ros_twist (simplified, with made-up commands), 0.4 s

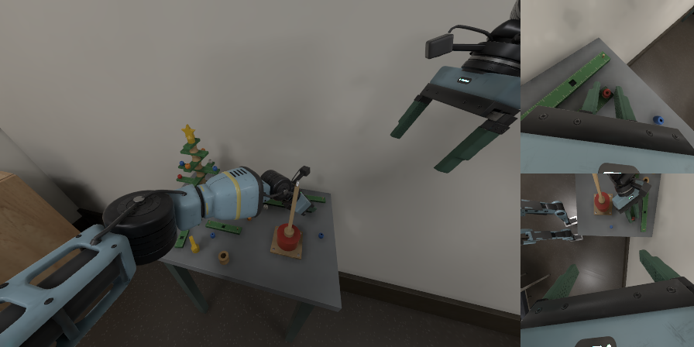R 492 -296 1139, 0 26 -97, 100 0 0, 110. L 625 -179 826, 27 -65 -71, -93 -38 0, 26. Base. Head 0 38. Camera 209 0 1298, 79 0 -62, 0 -100 0

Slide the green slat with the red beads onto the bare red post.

right_twist: {linear: {x: 0.071, y: 0.076, z: -0.132}, angular: {x: 0.13, y: 0.00, z: -0.12}}
right_gripper: {position: 0.068}
left_twist: {linear: {x: -0.037, y: 0.154, z: 0.086}, angular: {x: 0.00, y: 0.00, z: 0.00}}
left_gripper: {position: 0.026}
cmd_vel: {linear: {x: 0.000, y: 0.000}, angular: {z: 0.000}}
head: {pan: 0.00, tilt: 0.00}
